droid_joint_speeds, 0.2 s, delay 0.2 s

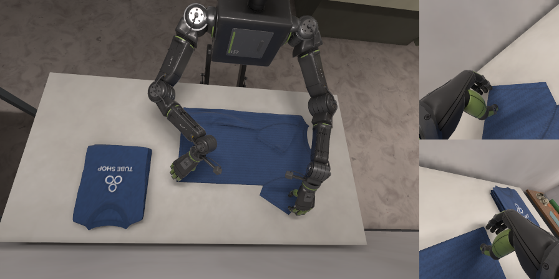R joints 61 27 -60 80 22 -100 88, 607 -232 857, 2 -2 -100, 63 -77 3, 37, tips 15 21 124, 21 73 125, 4 73 125, -13 74 121, -28 75 109. L joints 66 25 -55 49 47 -55 17, 715 253 851, 4 0 -100, -100 4 -4, 38, tips 15 -21 124, 21 -73 126, 4 -74 125, -12 -74 122, -28 -75 109. Torso joints 386. Base. Camera 730 -206 1740, -31 9 -95, -3 99 10

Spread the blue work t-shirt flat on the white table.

[0.00, 0.00, 0.00, -0.01, 0.00, 0.01, 0.00, 0.61, 0.000, 0.000, 0.000, 0.000, 0.000, 0.000, 0.000, 0.000, 0.000, 0.000, 0.000, 0.000, 0.000, 0.000, 0.000, -0.01, -0.01, 0.00, 0.00, -0.02, 0.02, 0.02, 0.61, 0.000, 0.000, 0.000, 0.000, 0.000, 0.000, 0.000, 0.000, 0.000, 0.000, 0.000, 0.000, 0.000, 0.000, 0.000, 0.000, 0.000, 0.000, 0.00]
